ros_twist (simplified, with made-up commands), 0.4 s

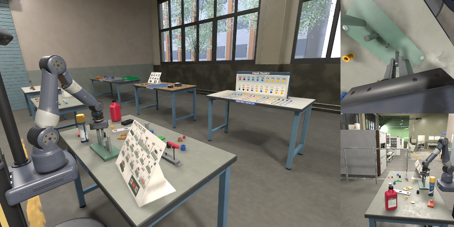R 373 100 85, 0 0 -100, -87 49 0, 11. Base. Camera -8 -1079 580, 62 73 -29, 75 -66 -4

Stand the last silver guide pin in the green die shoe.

twist: {linear: {x: 0.000, y: 0.000, z: -0.020}, angular: {x: 0.00, y: 0.00, z: 0.00}}
gripper: {position: 0.007}
cmd_vel: {linear: {x: 0.000, y: 0.000}, angular: {z: 0.000}}
